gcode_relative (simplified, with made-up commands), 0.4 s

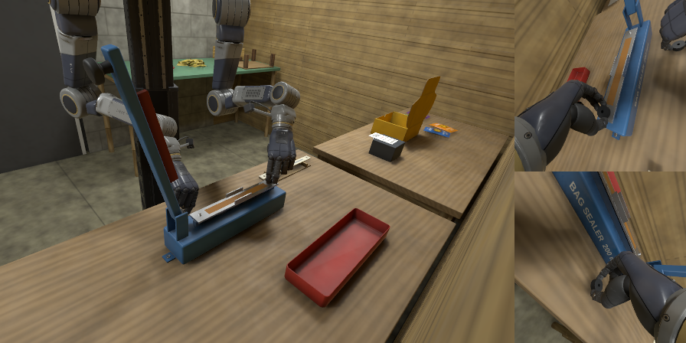R 373 -54 817, 15 -28 -95, 89 46 0, 11, tips 16 27 124, 15 62 125, 7 45 63, -11 43 56, -22 42 51. L 425 204 904, -1 1 -100, -85 52 1, 18, tips 12 -30 124, 24 -64 125, 6 -62 125, -10 -40 63, -21 -39 57. Base. Camera 999 -230 1325, -72 48 -50, 50 86 10

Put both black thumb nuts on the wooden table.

T1 G91 G1 X0.7 Y-0.1 Z0.2 A0.0 B0.0 C0.0 S0.0
T2 G91 G1 X-0.4 Y0.3 Z0.6 A0.0 B0.0 C38.0 S2.8
T2 M100 (thumb) 1.2 1.0 -0.3
T2 M100 (ring) 0.1 0.1 -2.8
T2 M100 (little) -0.2 -0.6 -3.1
